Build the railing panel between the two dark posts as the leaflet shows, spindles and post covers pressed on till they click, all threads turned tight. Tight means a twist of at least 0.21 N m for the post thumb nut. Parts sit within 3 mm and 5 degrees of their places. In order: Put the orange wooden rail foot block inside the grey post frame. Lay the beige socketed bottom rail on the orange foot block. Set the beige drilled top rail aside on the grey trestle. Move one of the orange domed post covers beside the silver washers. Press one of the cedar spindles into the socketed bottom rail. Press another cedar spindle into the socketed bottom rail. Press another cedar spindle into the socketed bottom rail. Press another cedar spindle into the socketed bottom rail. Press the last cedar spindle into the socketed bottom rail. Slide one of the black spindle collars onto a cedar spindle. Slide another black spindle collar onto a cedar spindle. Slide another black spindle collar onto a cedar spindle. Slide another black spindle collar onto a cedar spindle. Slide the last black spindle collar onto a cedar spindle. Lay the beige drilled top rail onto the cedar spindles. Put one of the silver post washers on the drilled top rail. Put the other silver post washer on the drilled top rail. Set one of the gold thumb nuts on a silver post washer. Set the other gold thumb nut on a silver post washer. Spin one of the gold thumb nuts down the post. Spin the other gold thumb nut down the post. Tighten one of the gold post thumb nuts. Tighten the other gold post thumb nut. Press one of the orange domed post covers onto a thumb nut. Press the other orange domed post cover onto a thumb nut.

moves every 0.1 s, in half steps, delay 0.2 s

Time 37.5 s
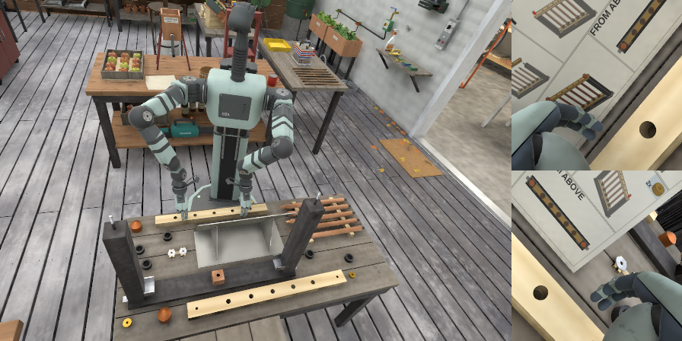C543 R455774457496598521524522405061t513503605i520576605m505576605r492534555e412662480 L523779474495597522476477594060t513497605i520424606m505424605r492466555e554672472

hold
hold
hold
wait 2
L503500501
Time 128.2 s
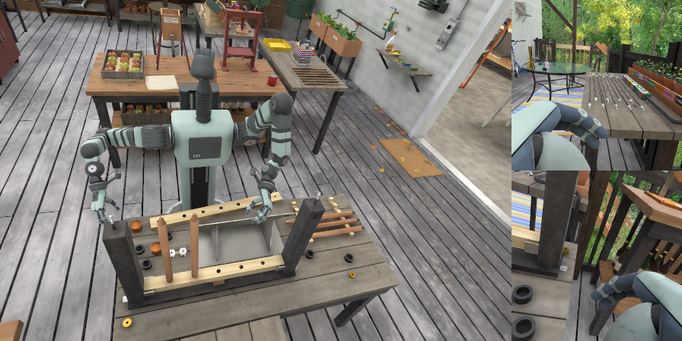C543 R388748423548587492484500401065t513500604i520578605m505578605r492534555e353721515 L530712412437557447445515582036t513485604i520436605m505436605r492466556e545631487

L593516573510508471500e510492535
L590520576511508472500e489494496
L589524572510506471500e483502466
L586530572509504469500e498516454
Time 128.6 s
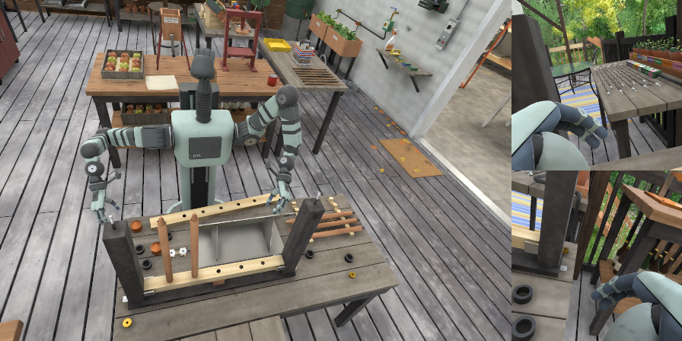C543 R388748423548587492483500401065t513500604i520578605m505578605r492534555e353721515 L550715427448573456454520587036t512485604i520436605m505436605r492466556e552630499

L584540568509504469500e523524469
L583550564508504471500e546528493
L577566558508502471500e562536503
L569578551508502471500e566544499
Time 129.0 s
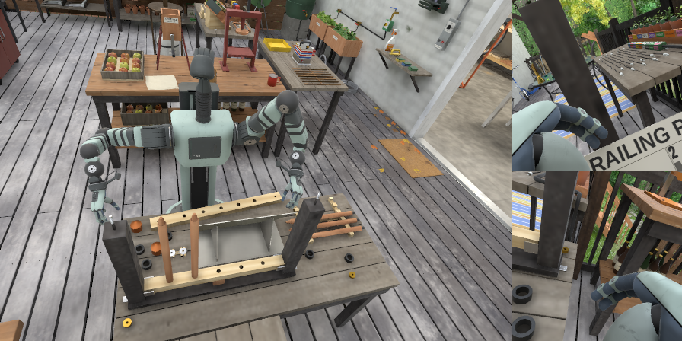C543 R388748423548587492483500401065t513500604i520578605m505578605r492534555e353721515 L568723441464586463462523590036t512485604i520436605m505436605r492466556e552632492

L558588541511502472500
L551600531509500473500e572564498
L542606522509500473500e572572503
L536608518508500476500
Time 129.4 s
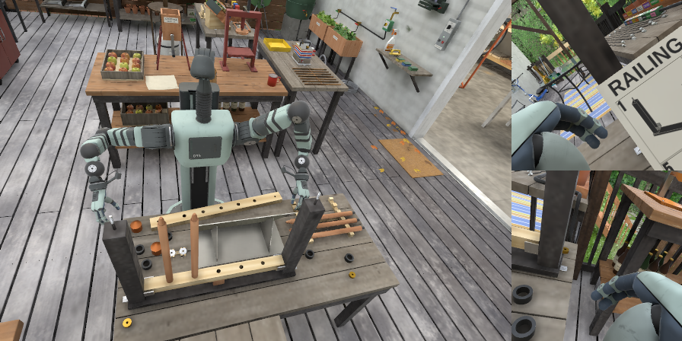C543 R388748423548587492483500401065t513500604i520578605m505578605r492534555e353721515 L581737450479593468468524592036t512485604i520436605m505436605r492466556e566641492

L529604515508500476500
L522598514507500479500
L517576512505500482500
L512550510503500488500
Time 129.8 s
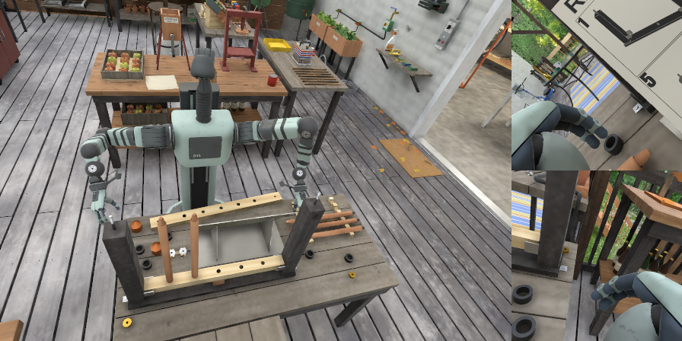C543 R388748423548587492483500401065t513500604i520578605m505578605r492534555e353721515 L590763454498597475473524593036t512485604i520436605m505436605r492466556e580658492

L505524506
hold
hold
L498498501
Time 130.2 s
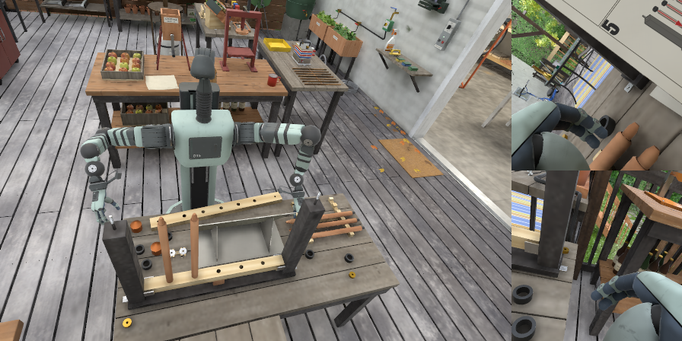C543 R388748423548587492483500401065t513500604i520578605m505578605r492534555e353721515 L592772456505597477475524594036t512485604i520436605m505436605r492466556e586669493

hold
B497508500
B493521500
B488537500
B485547500
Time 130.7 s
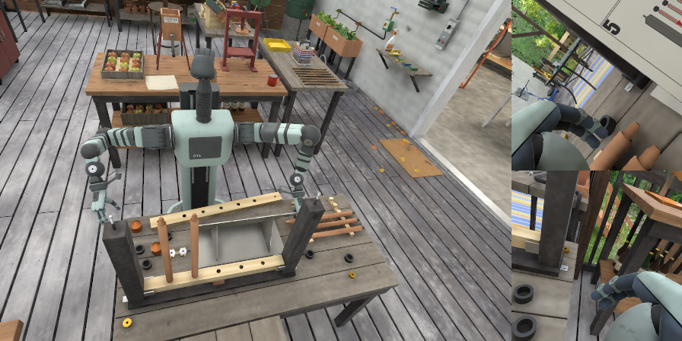C543 R389749424548587492484500401065t513500604i520578605m505578605r492534555e354721515 L593772457506597477475524594036t512485604i520436605m505436605r492466556e587669493

B483552500
B485548500
B488539500
B493523500
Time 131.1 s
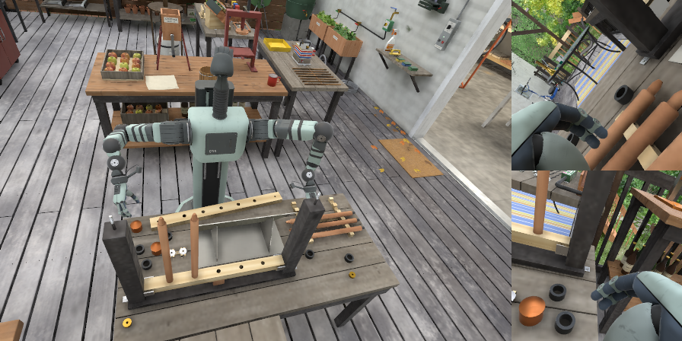C543 R407748436548588491483499401065t513500604i520578605m505578605r492534555e370721526 L612772469505597477475524594036t512485604i520436605m505436605r492466556e602669503

hold
hold
hold
hold
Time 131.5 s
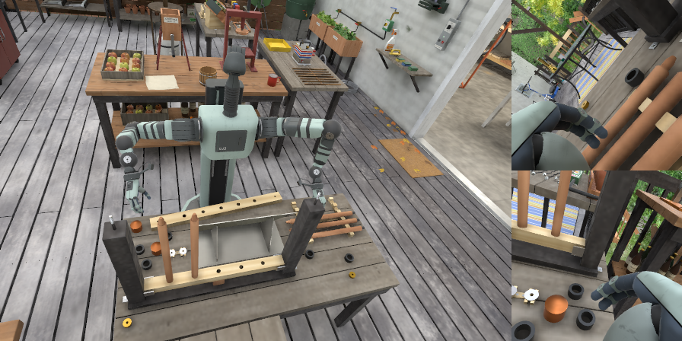C543 R415748441548588491483499401065t513500604i520578605m505578605r492534555e380721532 L619772473505597476475524594036t512485604i520436605m505436605r492466556e612668510

hold
hold
hold
hold
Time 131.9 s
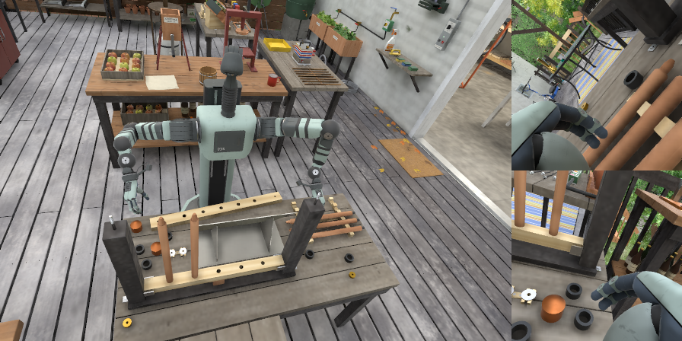C543 R414748440548587492483500401065t513500604i520578605m505578605r492534555e379721531 L618772473505597477475524594036t512485604i520436605m505436605r492466556e612669509

L499506503
L501514502
L502522504
L502524504
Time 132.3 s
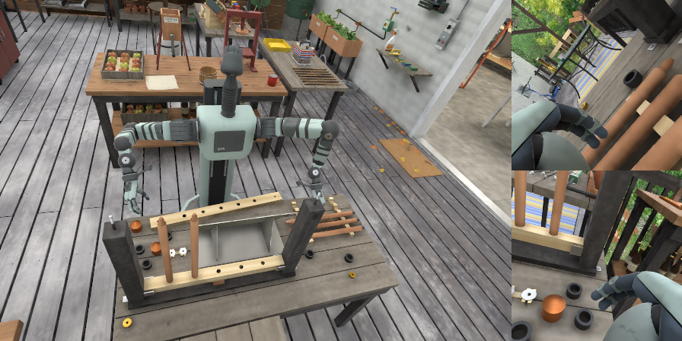C543 R414748440548587492483500401065t513500604i520578605m505578605r492534555e379721531 L618773473505597477475524594036t512485604i520436605m505436605r492466556e612669509

L500522504
L499518503
hold
hold
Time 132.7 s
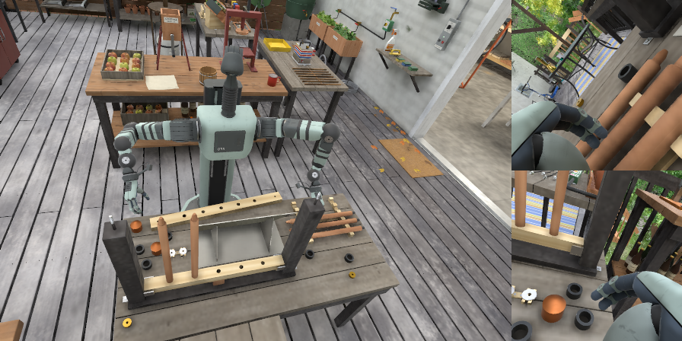C543 R414748440548587492483500401065t513500604i520578605m505578605r492534555e379721531 L619778473505597477475524594036t512485604i520436605m505436605r492466556e614674510

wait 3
L498500501
L497500499
hold
hold
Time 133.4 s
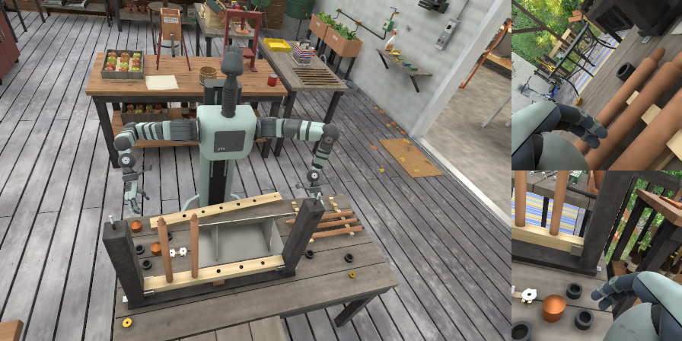C543 R414748440548587492483500401065t513500604i520578605m505578605r492534555e379721531 L619779473505597477475524594036t512485604i520436605m505436605r492466556e615675511

hold
L501506502
L501516502
L503528501
L502534499499500498500
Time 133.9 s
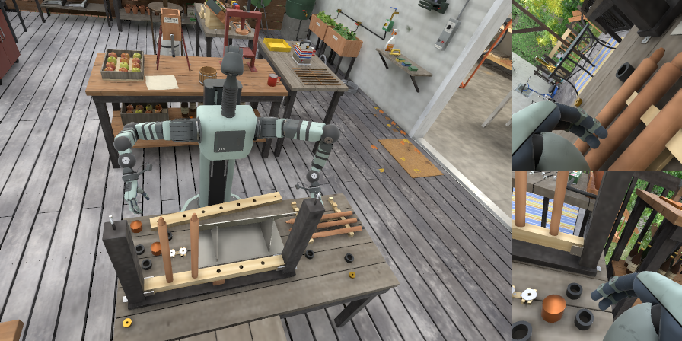C543 R414748440548587492483500401065t513500604i520578605m505578605r492534555e379721531 L618779473505597477475524594036t512485604i520436605m505436605r492466556e615676511

L502530499
L502520499
L500508500
hold
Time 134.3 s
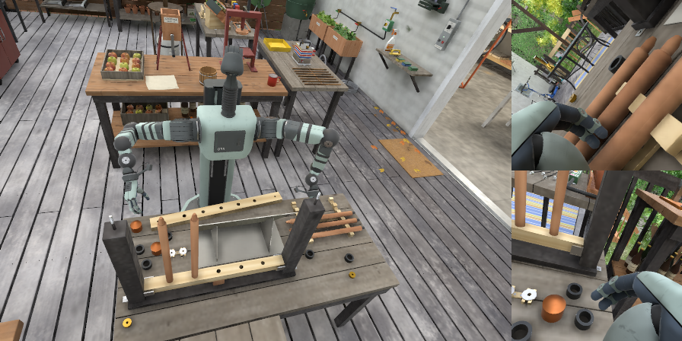C543 R414748440548587492483500401065t513500604i520578605m505578605r492534555e379721531 L619786473506597476475524594036t512485604i520436605m505436605r492466556e616682512

hold
Lt500499500i500502500m500502500
Lt500495500i500505500m500505500
L501500502t500492500i500509500m500509500
Lt500490500i500510500
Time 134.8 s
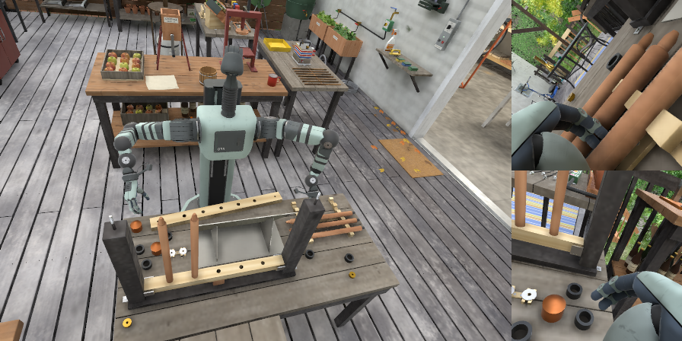C543 R414748440548587492483500401065t513500604i520578605m505578605r492534555e379721531 L619787472506597476475524594035t512485604i520436605m505437605r492466556e617683512

Lt500497500i500505500m500505500
Lt500501500i500501500m500501500
Lt501490497i499505498m500506497r500500499
Lt502479493i498510496m500510495r500500497
